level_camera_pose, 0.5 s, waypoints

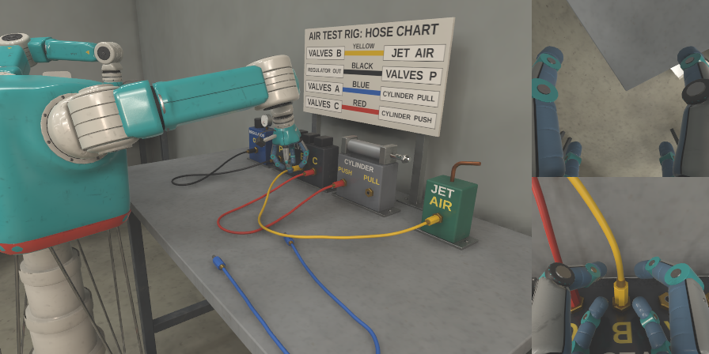R 73 321 1087, 18 97 13, 20 -17 97, 40, tips 0 -27 123, 27 0 123, 0 27 123, -27 0 123. L -497 215 1278, 0 100 0, 74 0 -67, 126, tips 0 73 123, 73 0 123, 0 -73 123, -73 0 123. Base. Camera 385, 0 31 95, 100 1 0
R518580522518597513520483597040t500500500i500500500m500500500r500500500 L376554569500600500574500433126t500500500i500500500m500500500r500500500 B500500500

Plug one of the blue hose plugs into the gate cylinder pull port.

R513569498514598517492484598040
